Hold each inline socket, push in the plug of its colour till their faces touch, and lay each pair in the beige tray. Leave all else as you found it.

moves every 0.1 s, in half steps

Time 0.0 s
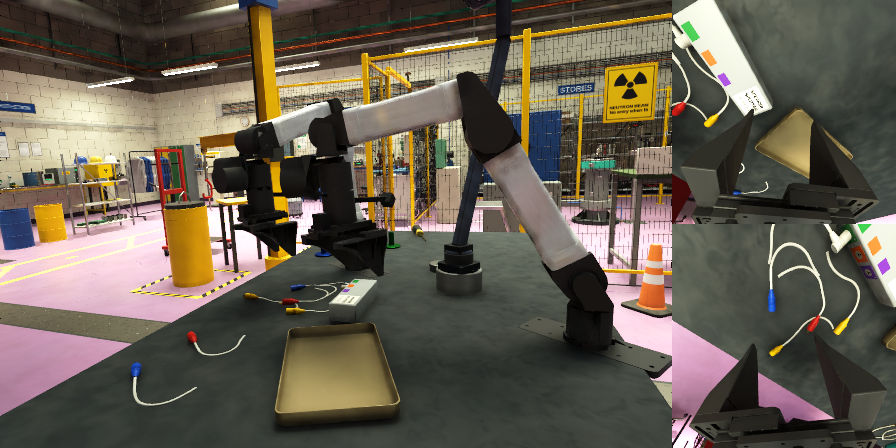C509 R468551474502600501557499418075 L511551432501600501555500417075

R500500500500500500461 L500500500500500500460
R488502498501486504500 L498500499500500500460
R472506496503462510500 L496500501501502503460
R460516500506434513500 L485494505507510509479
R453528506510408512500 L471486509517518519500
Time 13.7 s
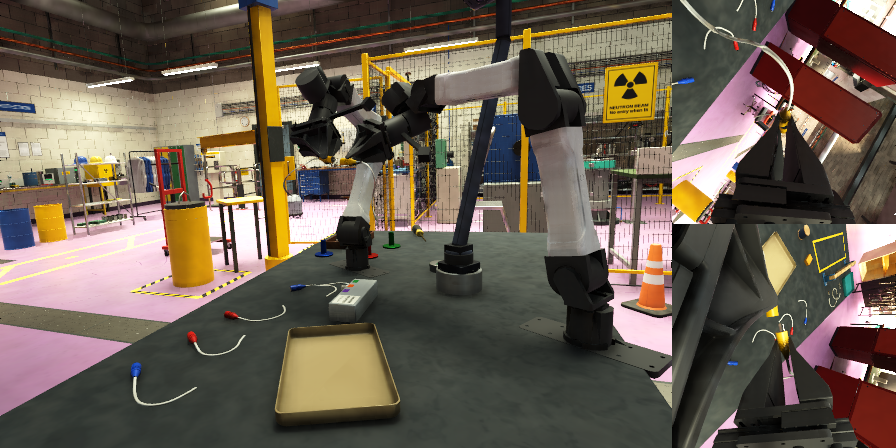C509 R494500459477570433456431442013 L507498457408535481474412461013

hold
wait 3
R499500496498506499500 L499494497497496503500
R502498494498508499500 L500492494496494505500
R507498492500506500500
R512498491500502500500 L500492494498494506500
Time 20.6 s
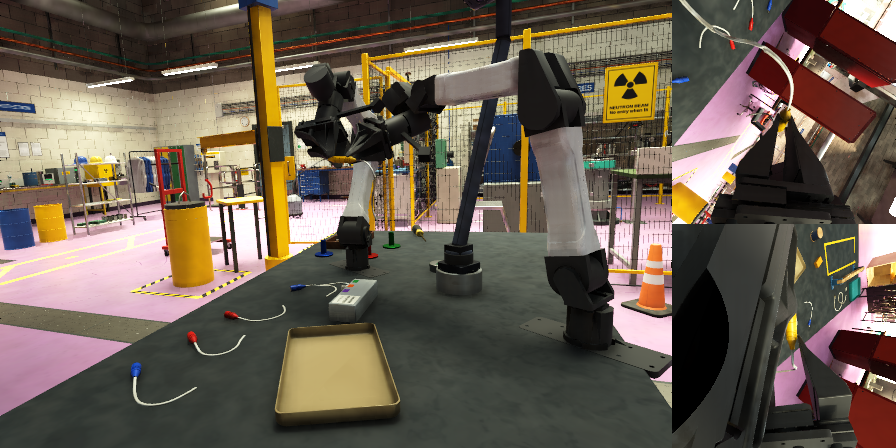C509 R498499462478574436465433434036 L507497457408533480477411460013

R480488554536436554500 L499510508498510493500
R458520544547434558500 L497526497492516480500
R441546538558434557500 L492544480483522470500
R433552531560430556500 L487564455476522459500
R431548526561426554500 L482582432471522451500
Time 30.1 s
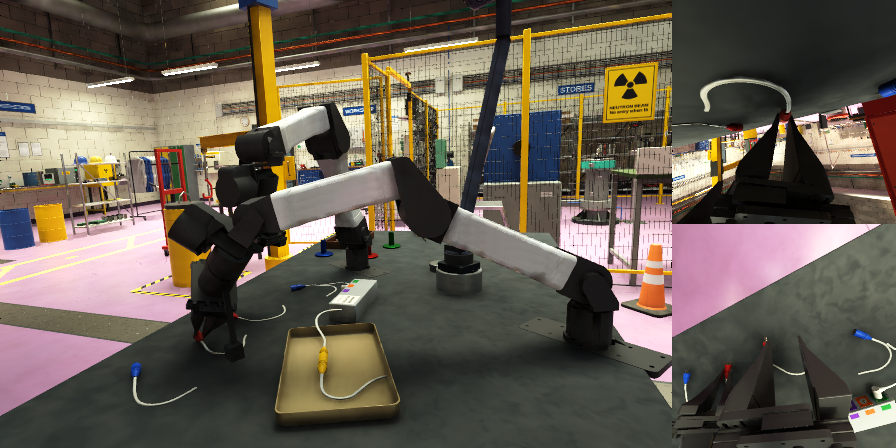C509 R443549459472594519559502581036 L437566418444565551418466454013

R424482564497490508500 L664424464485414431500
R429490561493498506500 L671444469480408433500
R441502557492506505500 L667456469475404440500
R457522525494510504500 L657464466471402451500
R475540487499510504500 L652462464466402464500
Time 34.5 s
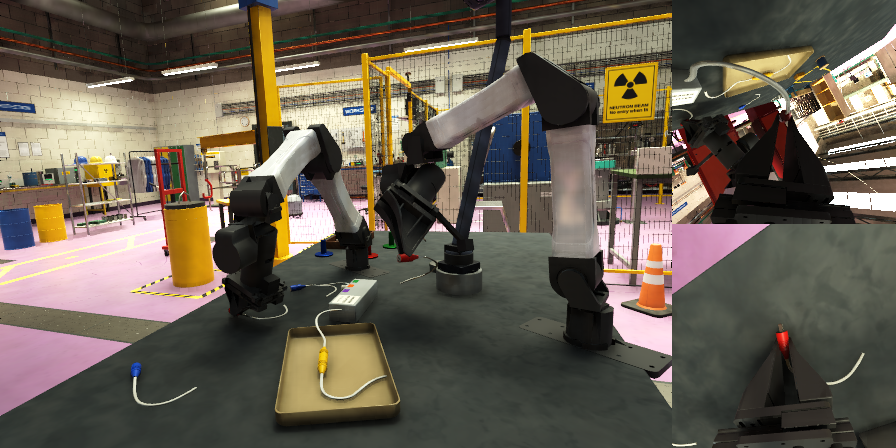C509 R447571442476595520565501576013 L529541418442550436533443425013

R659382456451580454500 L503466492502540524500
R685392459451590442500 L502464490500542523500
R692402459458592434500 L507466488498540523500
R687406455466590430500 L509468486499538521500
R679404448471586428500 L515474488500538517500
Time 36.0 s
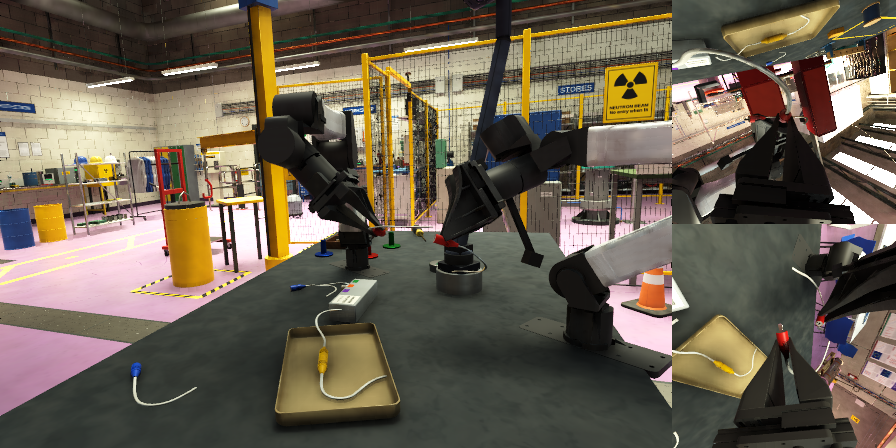C509 R519530413564571470570430483013 L541530407407529479507457410013

R534490478503506480500
hold
R511500487
hold
hold
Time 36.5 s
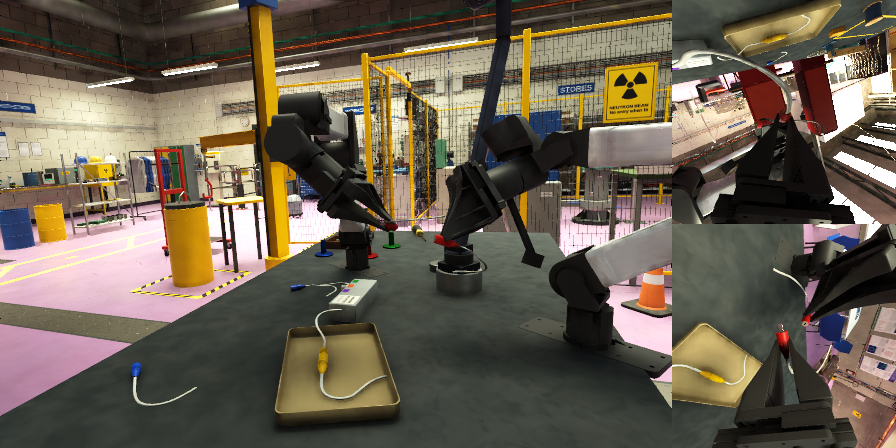C509 R523528411567567469565426481013 L541530407407529480506457410013

hold
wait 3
R496502494512516496500 L491506501484504498500
R487500495525534494500 L484506498467504497500
R482510496545554489500 L474506501447508493500
R479520494561570486500 L468506505433512490500
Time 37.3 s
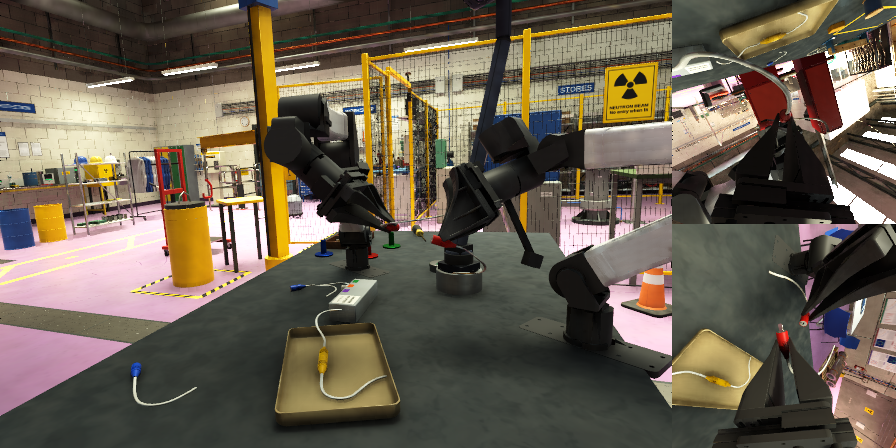C509 R523529411567568469560426469013 L540531407407530479503449414013

R474520490570582483500 L463502508425516490500
R471516485573588482500 L461498507422518491500
R472516483570588483500 L462498510423520489500
R473516488568588484500 L462500510425518490500
R474518490565586485500 L464502510426518488500
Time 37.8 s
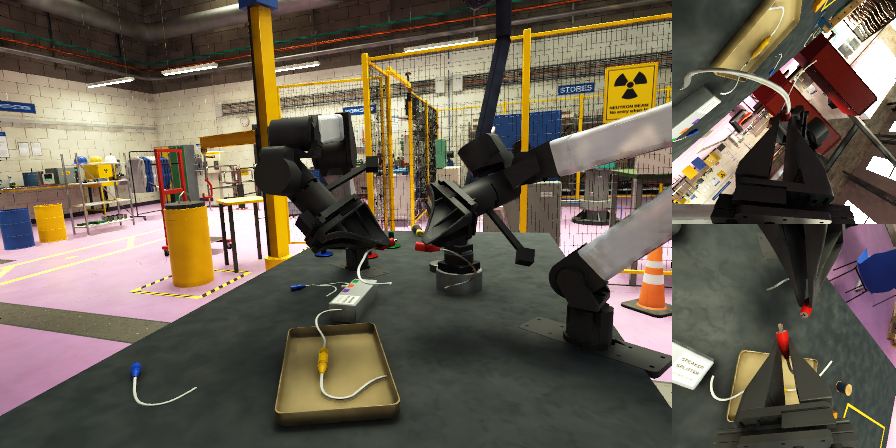C509 R519536410561574472529447421013 L534533409407529476489418444013

R473518492565584485500 L464504510426516486500
R470518493562584487500 L464504510428516487500
R470520493560584488500 L465506508428516487500
R470522500557580489500 L466510505431514485500
R473520503552574491500 L470516502435512485500
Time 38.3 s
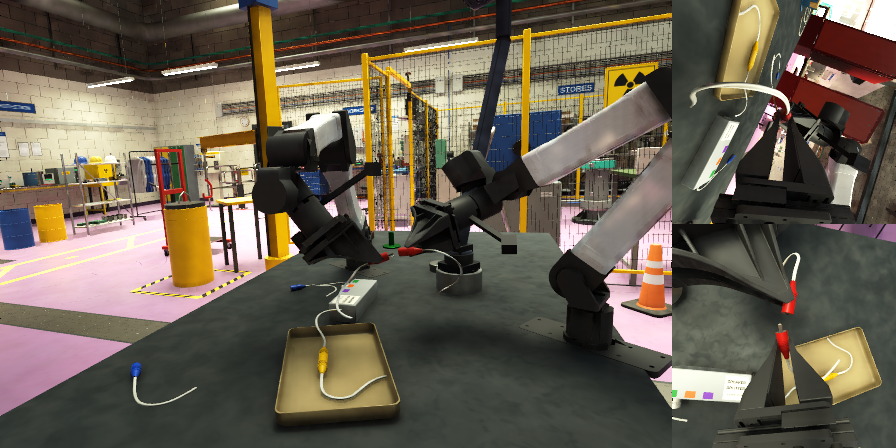C509 R517542411556579477486482403013 L528535411408529474475405483013

R476514506541560494500 L473522503447512483500
R482508508531544496500 L479528505459510485500
R485500505517530500500 L485524501473508488500
L491518501
R489490500503512503500
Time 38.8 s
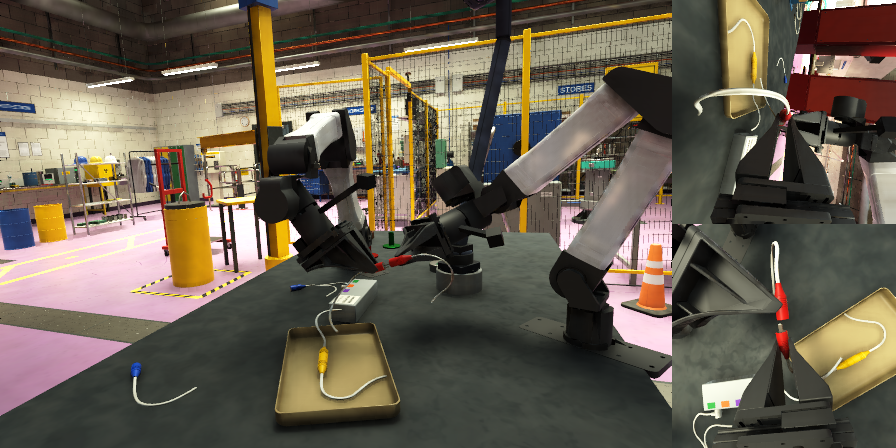C509 R515546412554582480462503407013 L524539412409531472465406507013

hold
hold
hold
R497488497501508496500 L498504499500500500500
R503488492505512491500 L498502499
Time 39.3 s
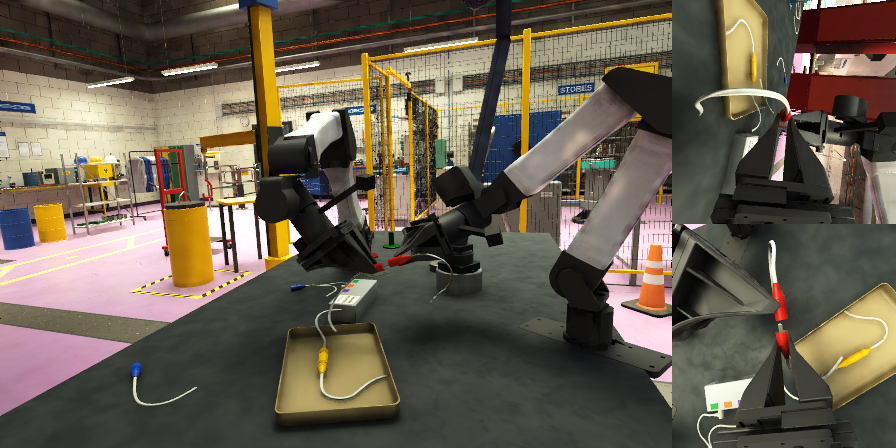C509 R515546412554582480460505408013 L524539412409531472465407509013

R505488493
R505488493
hold
hold
R504492499496498499500 L496504505503504499500
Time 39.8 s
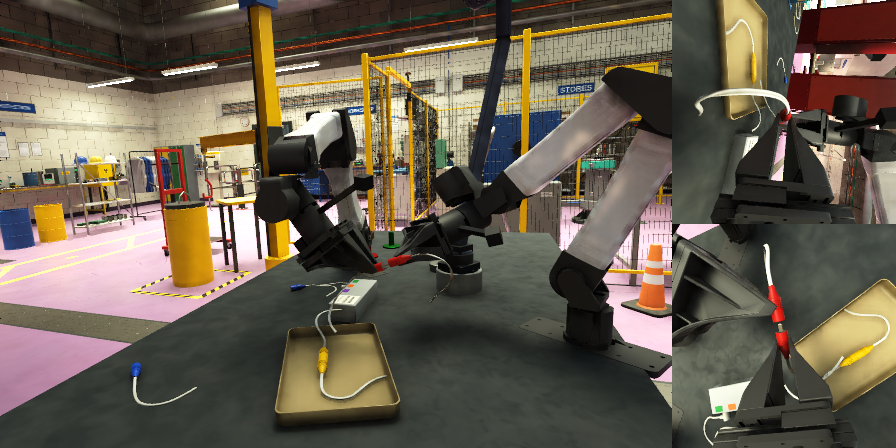C509 R515546411555581480457507410013 L524539412409531472465407509013

R504496501494492500500 L495506509503506497500
R503496503493492502500 L496506511
R506494502 L497506509503506497500
R514484497491494497500 L495506513505506498500
R525476494491494490500 L493508519506510496500
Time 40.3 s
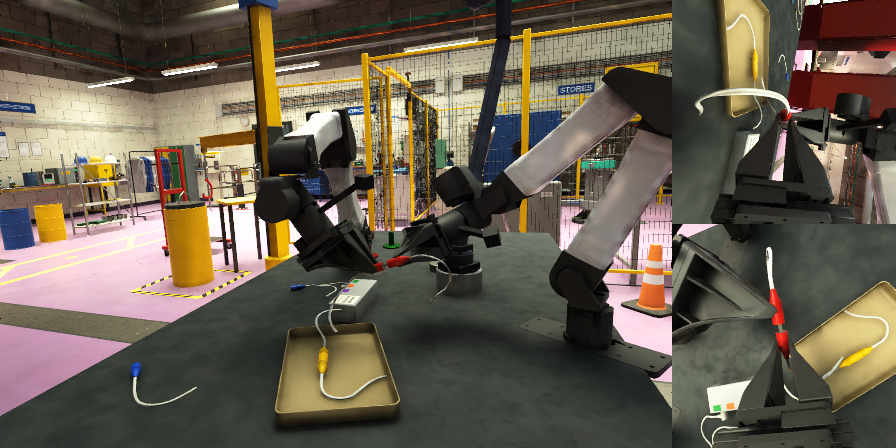C509 R516546412555581481459506409013 L523539413409532475465407508013

R538470501498496482500 L492510521500512494500
R551466506503496475500 L494510523495516492500
R550460497494494476500 L492512529503516492500
R543452482481492482500 L488510532512514496500
R535446468468488488500 L488510534524512498500
R530440460460488492500 L486510538532510501500
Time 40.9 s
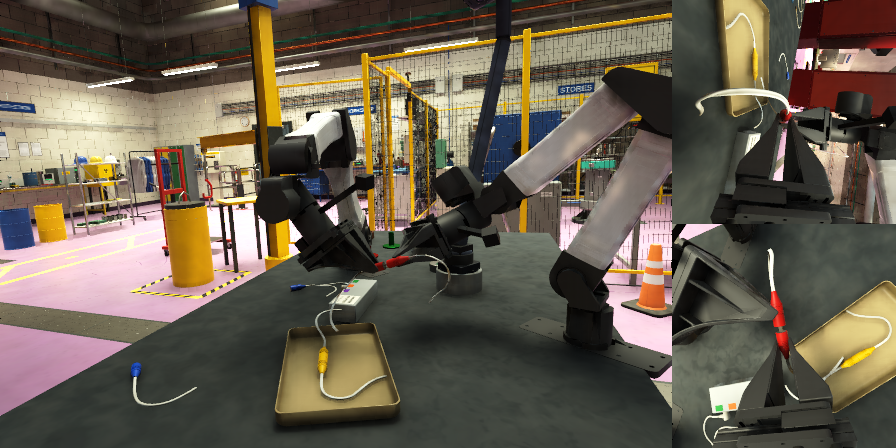C509 R516546412556581481459507409013 L523539414408532476465407509013

R534446470470488489500 L490510534522512497500
R540450483480492484500 L491510531510514495500
R541452487485494482500 L491510531505516493500
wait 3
R570428483481490470500 L486516550512526491500
R602400482477486458500 L482522572517538487500
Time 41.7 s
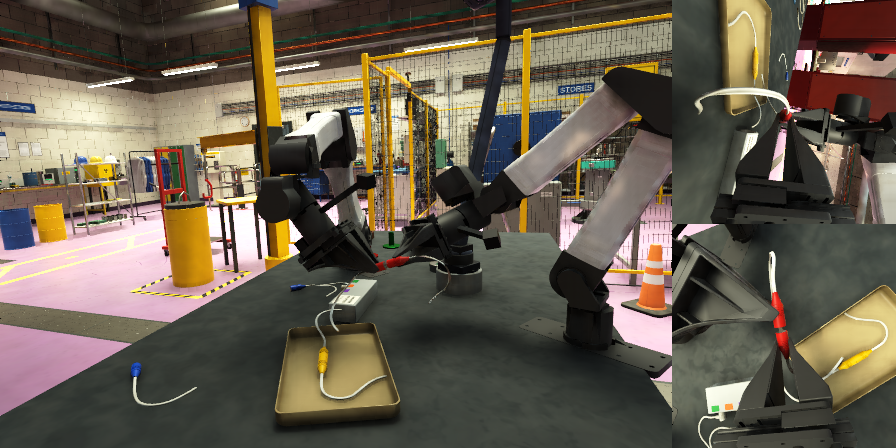C509 R517545411556581480461505408013 L523539414408532476466406506013

R637372486476482442500 L478530596519550483500
R663346491474478431500 L477536615521560478500
R662334487466476430500 L477540621525562477500
R654330482458474434500 L478542620530560477500
R653332483458474434500 L480544618528560476500
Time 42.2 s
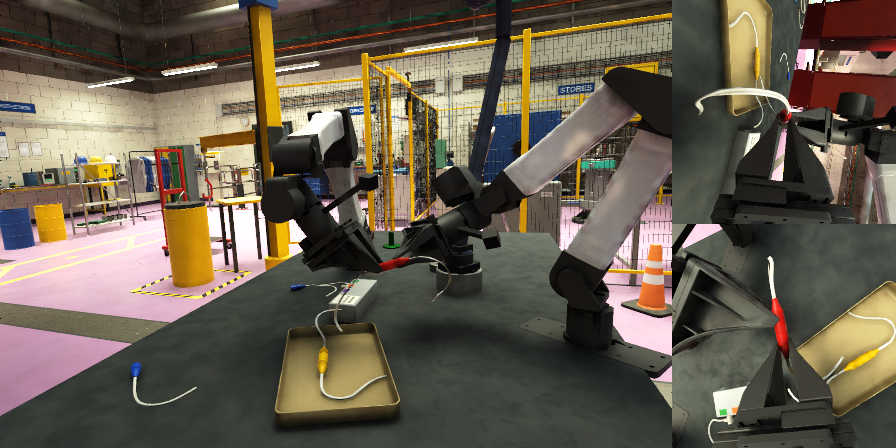C509 R519545411557580482458509410013 L523540415408532478466406507013

R655334489461474432500 L481546617524560475500
R655334489461474432500 L481546617522560474500
hold
hold
R658326487450466433500 L477534628533562480500
R656324487441462434500 L474526635540562485500
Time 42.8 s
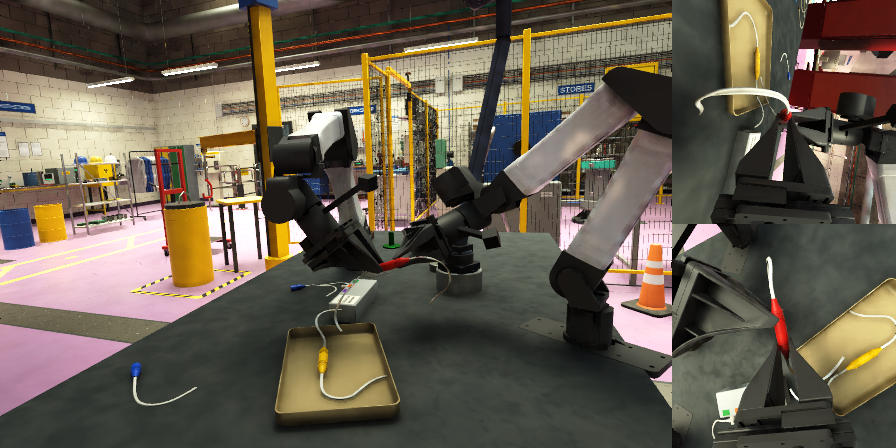C509 R519545411557580482457511411013 L523540415408532478465407508013

R637346486447464442500 L477520621537554486500
R612372485453468453500 L481518599530544488500
R588400485462474465500 L484514577522534491500
R563428485468482476500 L487512553515524493500
R538454490478488485500 L493506530508514496500
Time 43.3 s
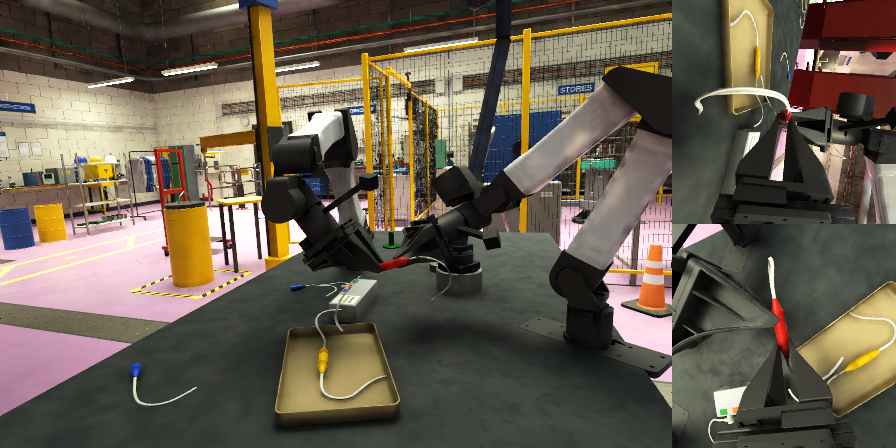C509 R519545411557580482458509410013 L523540415408533477465407506013

R512478496487492495500 L499500508503504499500
R487500502495496507500 L505494487495494502500
R466518507503502514500 L509488469488486504500
R463522508505502517500 L510486467
hold
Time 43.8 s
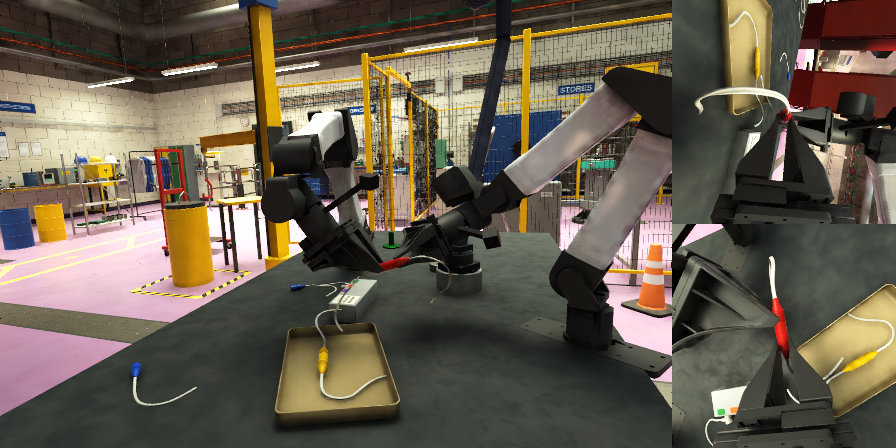C509 R517546411555581482458508410013 L524540413409534475463407507013

R469520508505502515500 L508484473491488507500
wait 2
R482512504504500508523 L505490485496492505500
R492504504501500503500 L503494492499496502500
R501500515507498498500 L501498496500498500500
R509492527508492496500 L500500500
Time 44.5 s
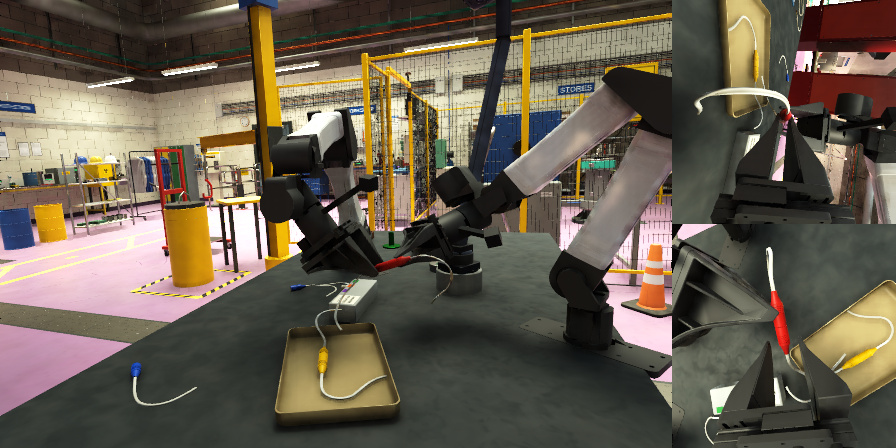C509 R516547412554582482458508410036 L524540413409533474464407508013

R497474525498480499500 L500500500503502499500
R480454514481468506500 L501502503501502498500
R456444492458454517500 L504516508496510488500
R436454477441446527500 L506530513490518475500
R426486469434438535500 L501542509485526458500
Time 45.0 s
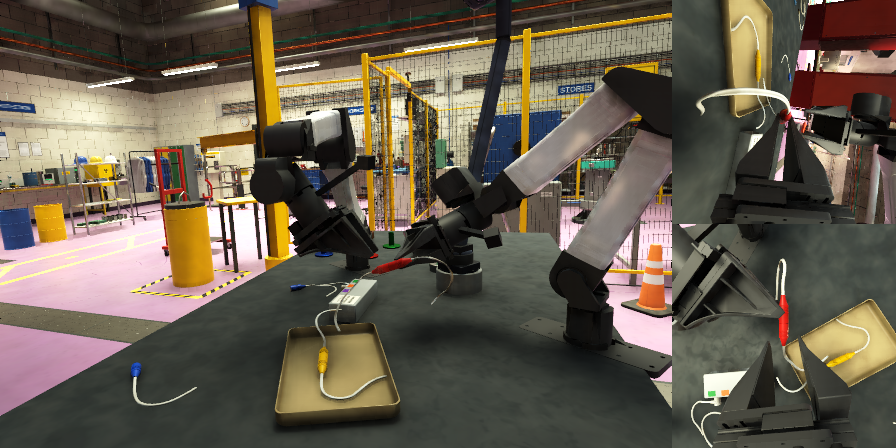C509 R513538411553582478472493404036 L524541413410535475462408510013

R423516466431432543500 L495548502482530444500
R419536464433430548500 L484546490485528435500
R413546464434428553493 L478544484489526430500
R405548468434428557500 L478544479495524426500
R400550470436428560500 L483550477498524423500
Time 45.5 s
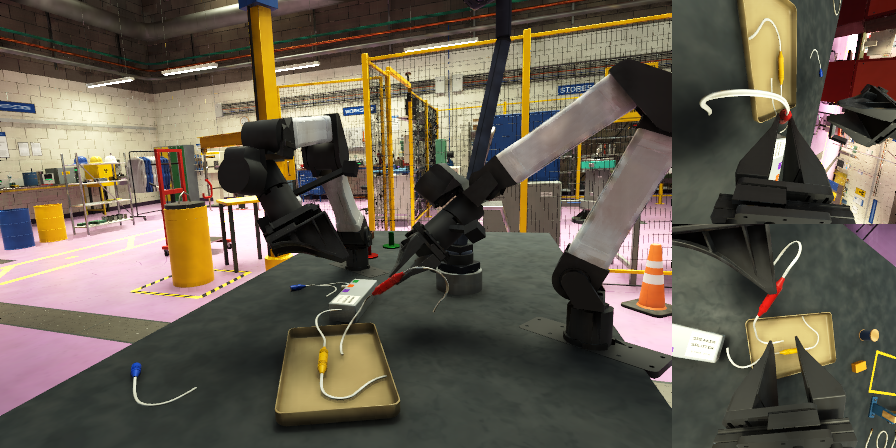C509 R501540406545582465512455411029 L520547410422560482438424520013

R394554470437430562500 L487548476507524422500
R388558468441430563500 L490544475516522423500
R380558467442430566500 L489538477523520425500
R374558467444430571500 L489534479531518426500
R367554468447430574500 L488532481538516431500
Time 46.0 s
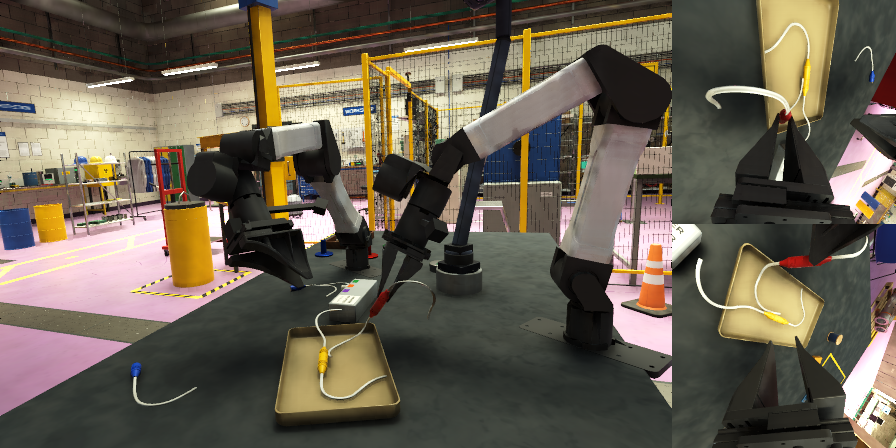C509 R484548402534581452557441443029 L514552402449586492415451518013

R362552469448432577500 L488528481545512435500
R357548467452432578500 L487524483552508440500
R353546465455434582500 L485520484558504447500
R347544465459434583500 L480514486562502452500
R344542466461436584500 L475512487566498458500
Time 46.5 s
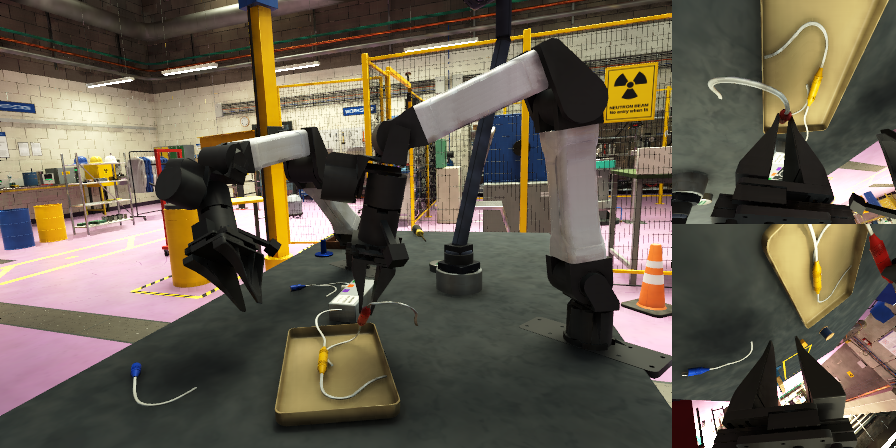C509 R462555398522577441591461483029 L506555394476596517404474507013

R343538468464436587500 L470508489569494463500
R341534470468438588500 L464506487571490469500
R343530470471440592500 L459504483573486476500
R343524470473442590500 L457502478572482484500
R351520476477448585500 L452504468567480491500
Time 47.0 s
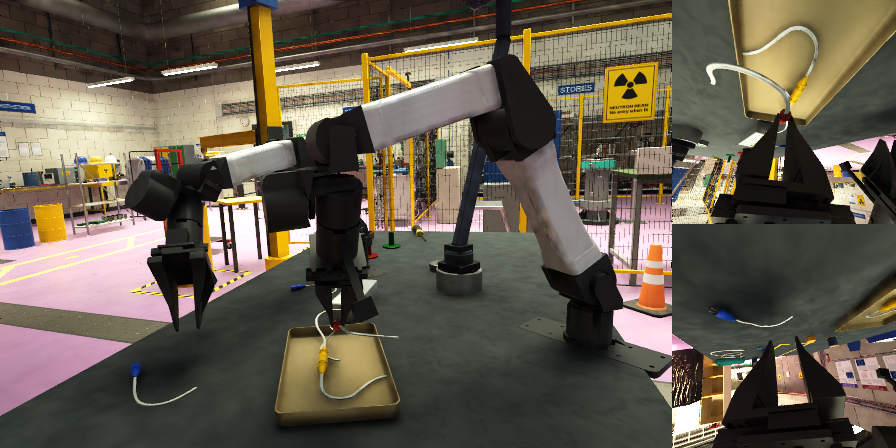C509 R438560394510572432598505519029 L495556386485586550401488492013

R359518483483456577500 L447506457559478496500
R382518491489468560500 L453512455548480498500
R406518495492480544500 L462516458534484500500
R436516496495488530500 L480514478524490498500
hold
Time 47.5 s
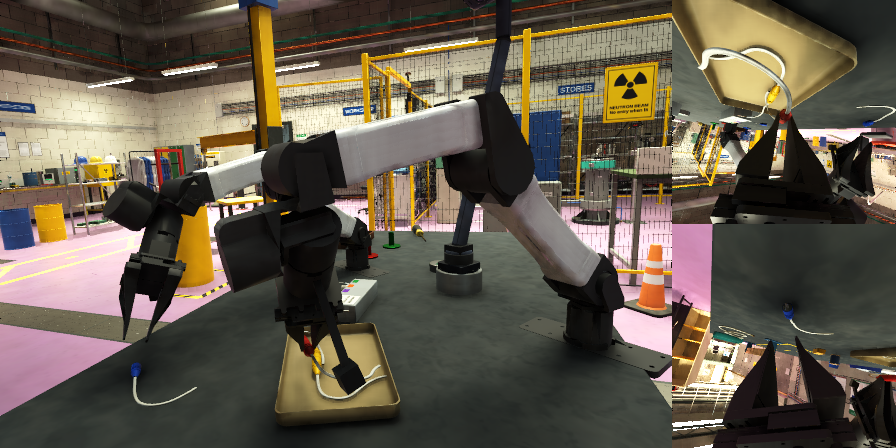C509 R420563393500569427587536534029 L486559375478572566403491477013

hold
L498500506
L498502506507500498500
R486514497
hold
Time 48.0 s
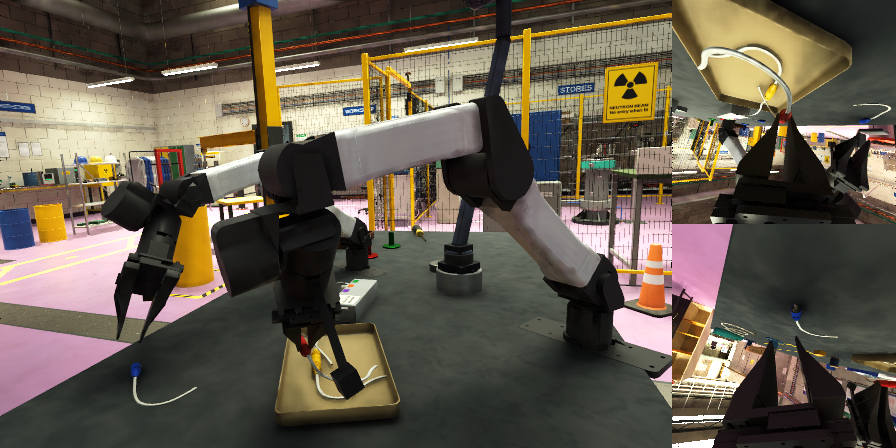C509 R418562392499568426585539535029 L486558375476570567403490476013

hold
hold
hold
hold
hold
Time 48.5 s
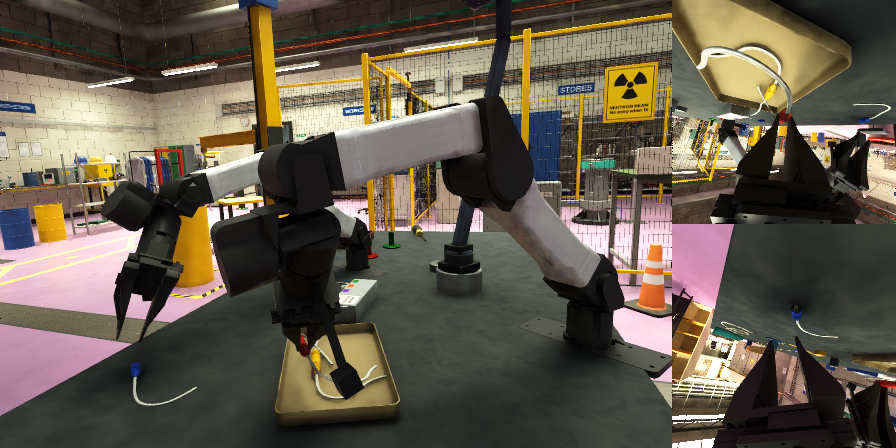C509 R418562392499568426585540535029 L485558375476570567403490476013

L495536509
L485562512
L487582512507498494500
L489592513507498494500
L497586514507498492500
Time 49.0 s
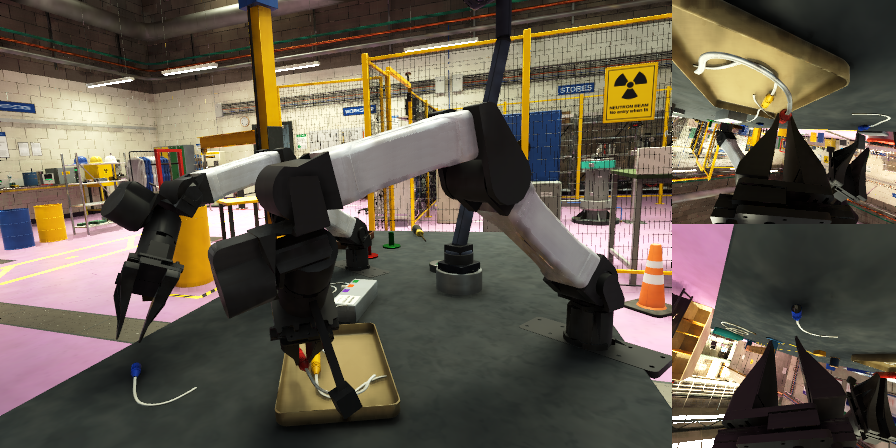C509 R418562392499568426585540535029 L485565376477570568403492475013

L497566514507500494500
L496544511
L496530511505500498510
hold
hold
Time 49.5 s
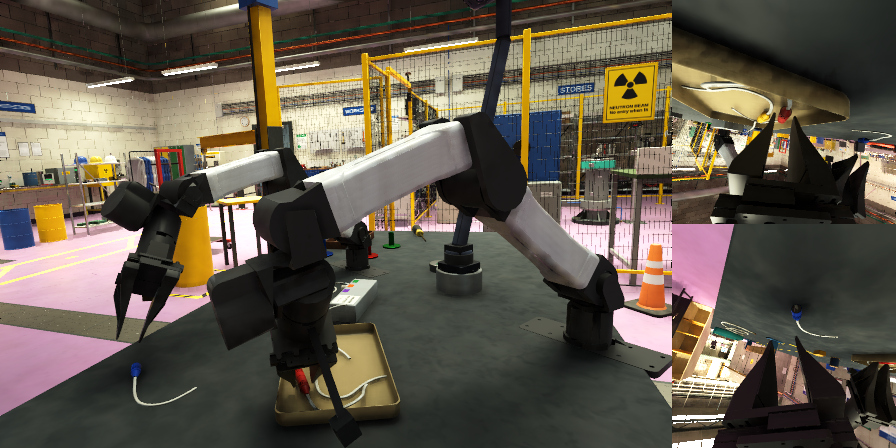C509 R418562392499568426585540535029 L484571376478569568403493475023

hold
hold
hold
hold
hold
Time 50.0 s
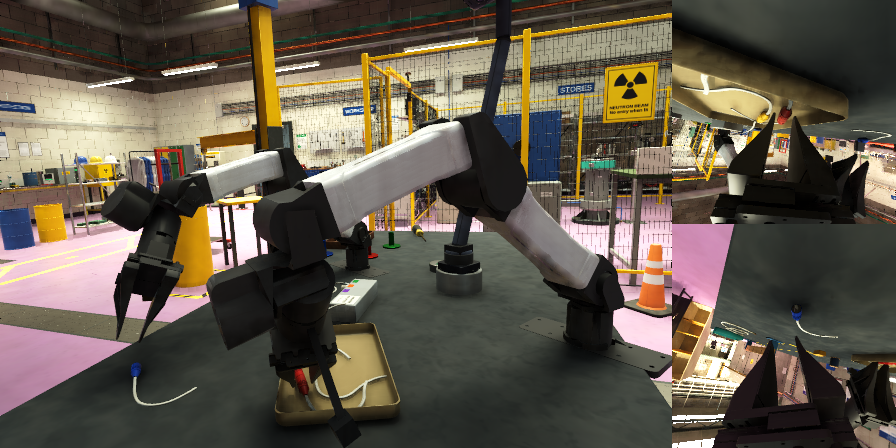C509 R418562392499568426585540535029 L484571376477569568403493475023

hold
hold
hold
hold
hold
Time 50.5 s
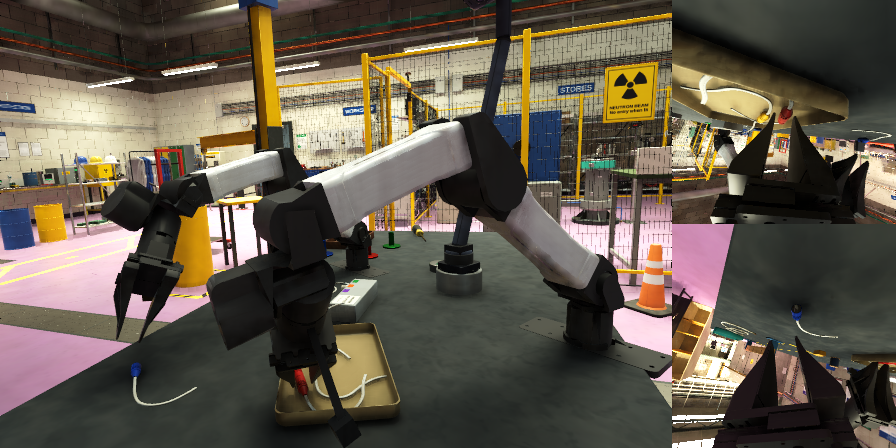C509 R418562392499568426585540535029 L484571376477569568403493475023

hold
L510474514505494491500
L517432517504484484500
L534418523504466465500
L547414530502446448500
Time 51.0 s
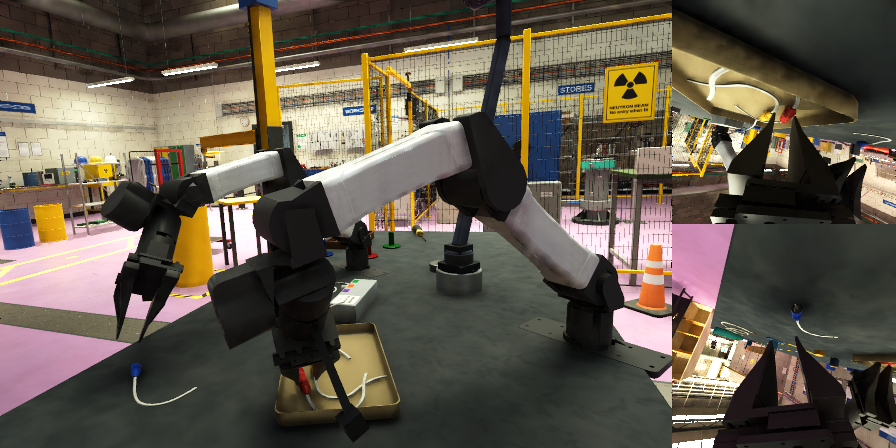C509 R418562392499568426585540535029 L486569377479569569404500471023

L546420532499428438500
L546436532499416432513
L548462532502412430500
L547480530504412431500
L545488527504412436500
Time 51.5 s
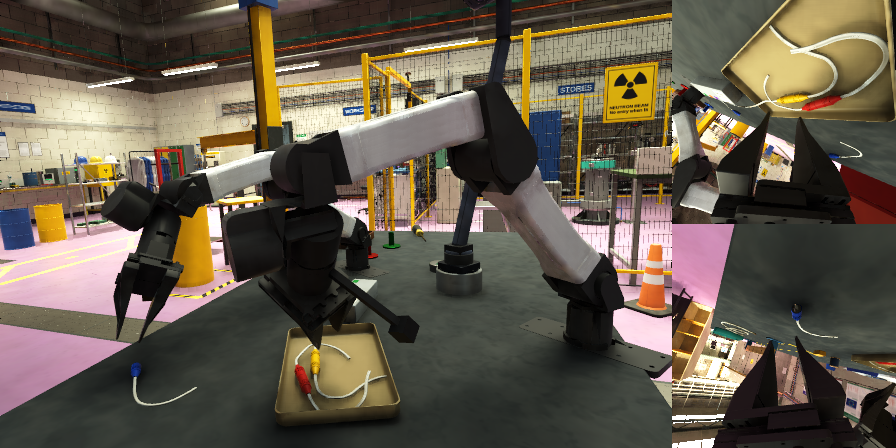C509 R418562392499568426585540535029 L493559383478575562429532437036

L544484527503414439500
L540478525502414443500
L538476524500414447500
L538478518502412448500
L539482514501410449500
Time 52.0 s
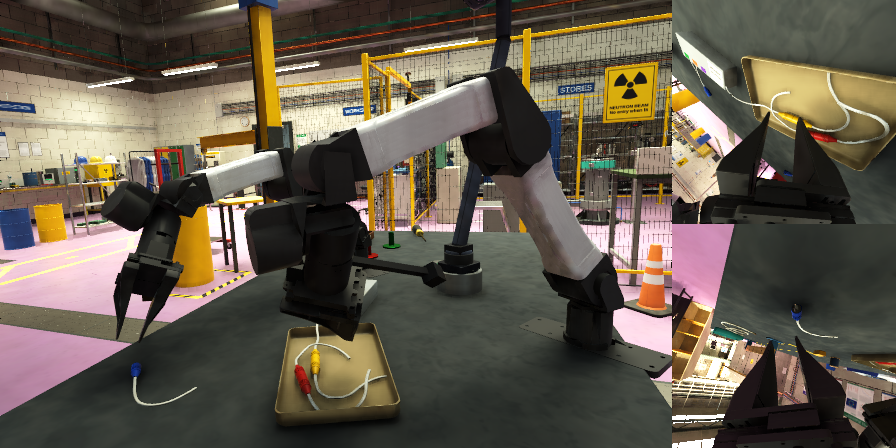C509 R418562392499568426585540535029 L502558387479581555480552417036

L540486513503410450500
L539488510503408452500
L539490510503408452500
L540492508502406454500
L540496506501404456500
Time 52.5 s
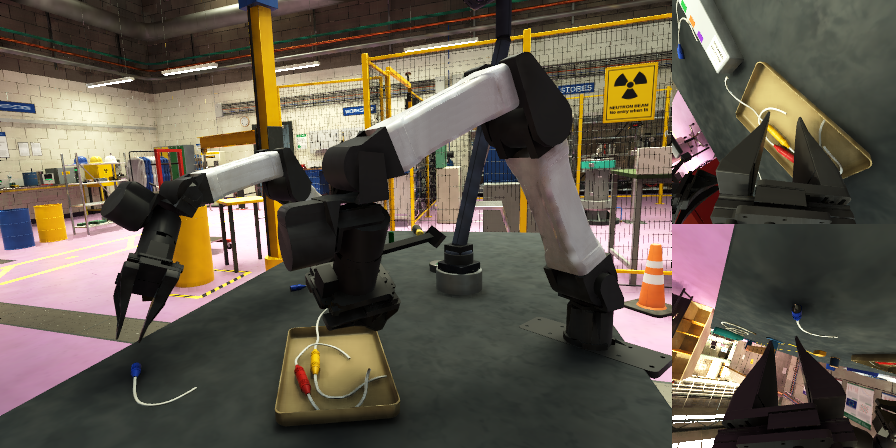C509 R418562392499568426585540535029 L511557391480585548536552423036

L541498504501404456500
L541498504501404458500
L539500504502402458500
L539500504502402460500
L539502504502400460500
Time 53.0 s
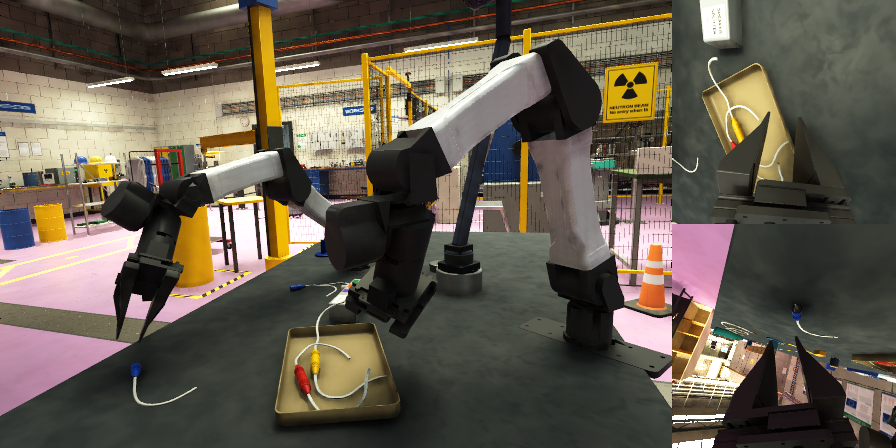C509 R418562392499568426585540535029 L521558394480589541581538455036

L540504502501400462500
L539506499501400462500
L541506498502398465500
L541506498502398465500
L546508502500406470500
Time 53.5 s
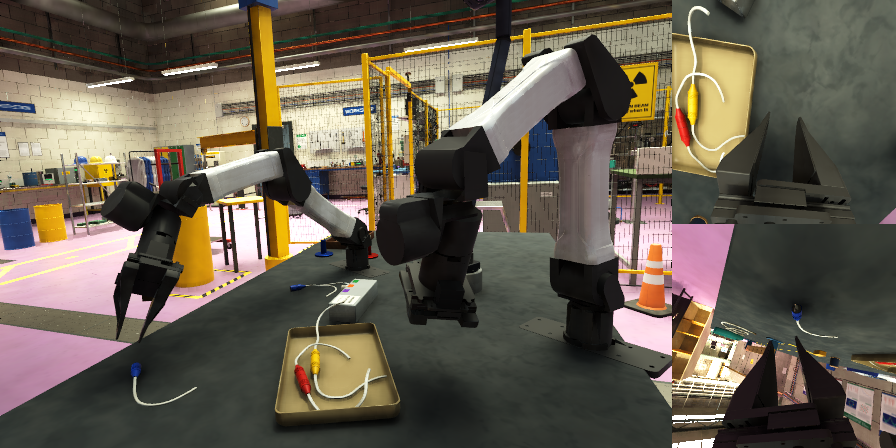C509 R418562392499568426585540535029 L530559397481593533598518505036

L549508505501416475500
L551510512499436478500
L548510515500454483500
L534508510500472487500
hold
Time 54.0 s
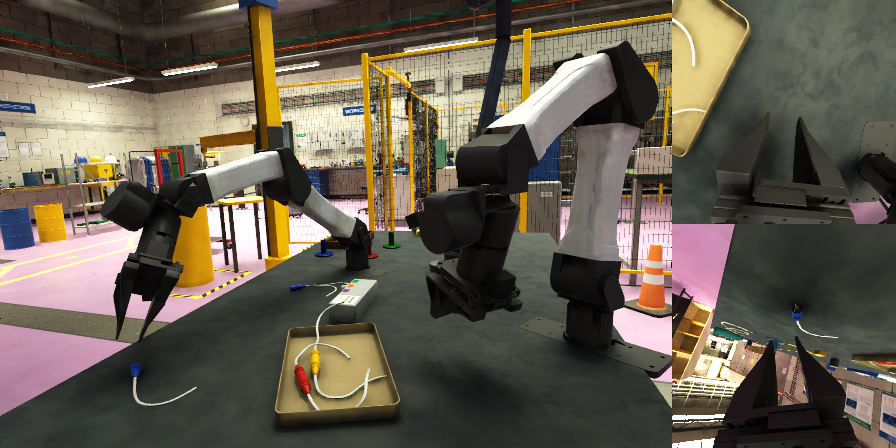C509 R418562392499568426585540535029 L539559400481594528592507539036

L514506503
hold
R489512496
R493498489496504505500
R499486480492506505500
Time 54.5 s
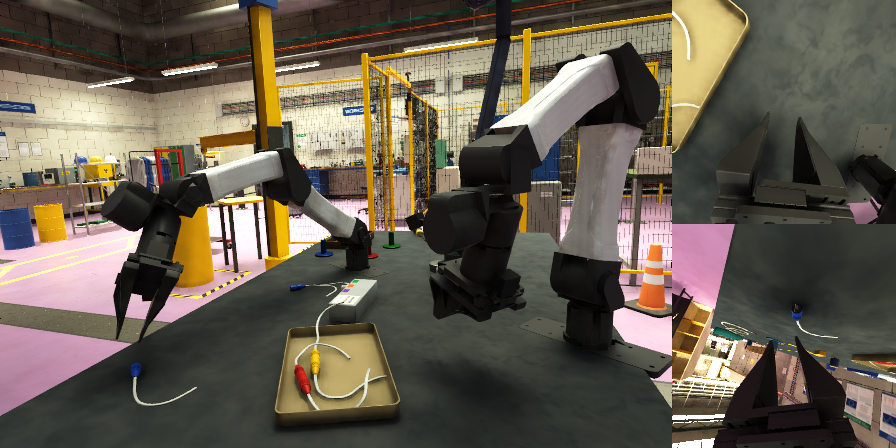C509 R418562392499568426585540535029 L540560400482594528591505542036

R506498477490508505500
R514524480491510501500
R522560487499508496500
R521578489502506494500
R512564490501504496500
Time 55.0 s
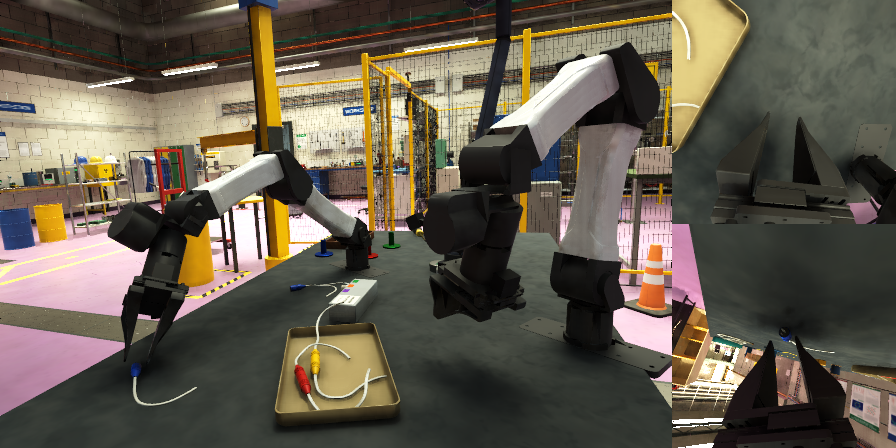C509 R421572391498568427587537533029 L540560400482594528591505542036

R503554492501504498500
R503552497
R504550499505502498494
R508552503506502496500
R509552505
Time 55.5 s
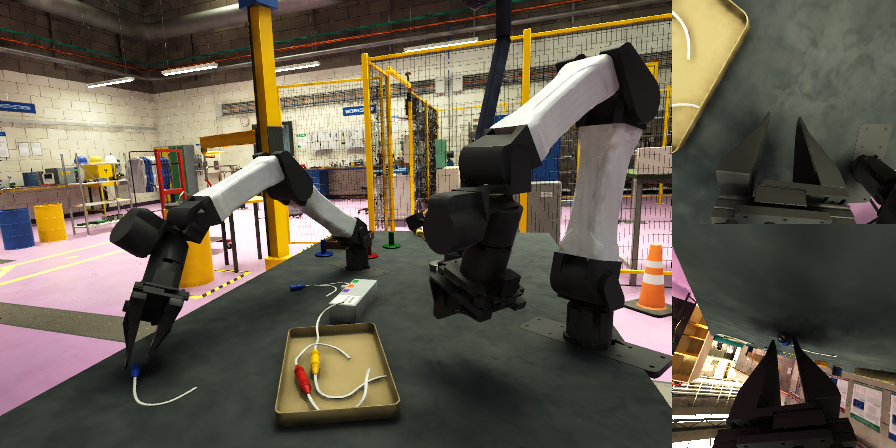C509 R421573390497567426587538531023 L540560400482594528591505542036

R509552505506502496493
hold
hold
hold
R511548506508502495500
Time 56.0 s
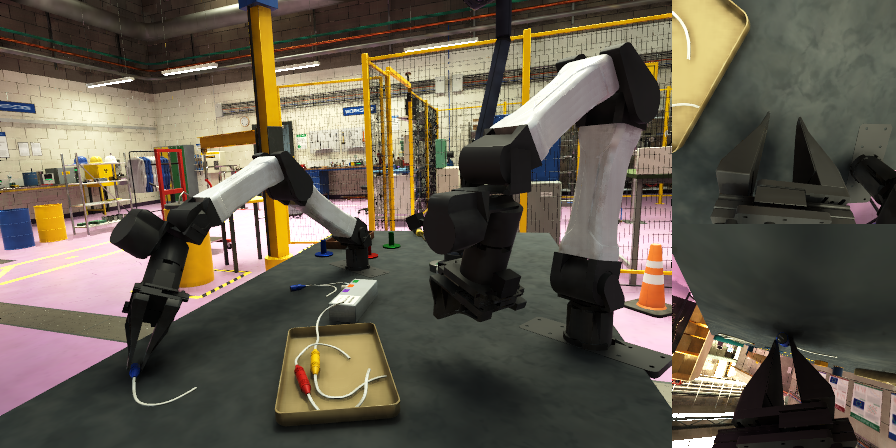C509 R421573390497566425587539531016 L540560400482594528591505542036

hold
R510550508508502495484
hold
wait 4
R500482506503504497500 L508502501
R493424506496508499500 L503500503501498498500
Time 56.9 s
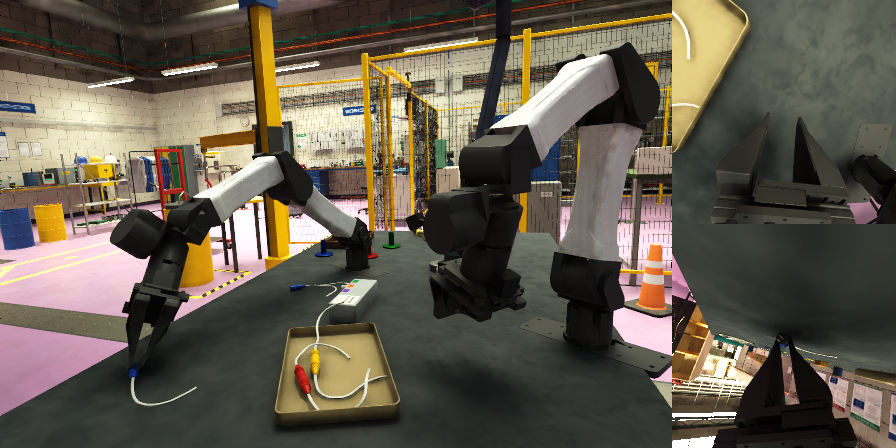C509 R421573390497566425587539531012 L540560400482594528591505542036

R511404517492514497500 L489490519504502495500
R535398532489520496500 L472478537507508494500
R564404558488526491500 L453466558507518494500
R582424579488532487500 L437458568506524496500
R597450591489534483500 L432456575506526496500
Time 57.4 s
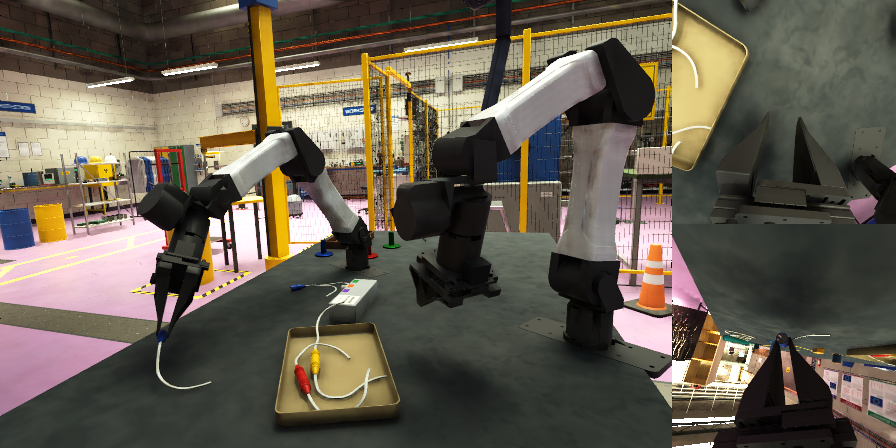C509 R430563401494566425592532521012 L533556408487594531595503532036

R607476603493536478500 L433458578506528496500
R613492611496536475500 L436462581505530493500
R613494611498538476500 L437462584505530493500
R612492607498538476500 L442464583503532492500
R613490603496538477500 L446466583503534492500
